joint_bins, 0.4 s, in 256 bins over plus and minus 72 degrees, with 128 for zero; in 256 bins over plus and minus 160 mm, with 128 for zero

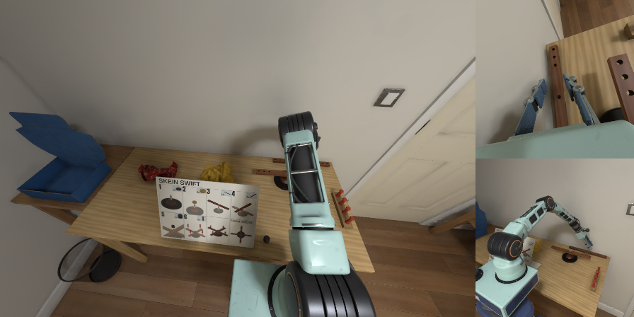R joints -6 70 -21 63 -26 37 107, 722 -215 95, 22 -57 -79, -98 -11 -19, 44. Torso joints 394. Base. Camera 0 144 781, 68 8 -73, 11 -99 0

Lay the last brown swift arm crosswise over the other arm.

130 135 129 115 132 138 131 82 128 128 128 128
